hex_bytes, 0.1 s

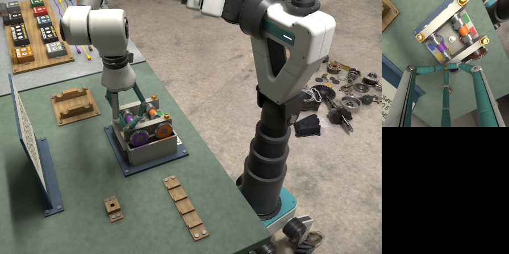R -173 648 709, 0 100 0, 75 0 -66, 7, tips 0 -9 197, 10 4 198, -7 7 198. Camera 777, 0 68 74, 100 0 0

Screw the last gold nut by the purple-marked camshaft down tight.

8008008007FD8038439E38008008007F28028008047E1800
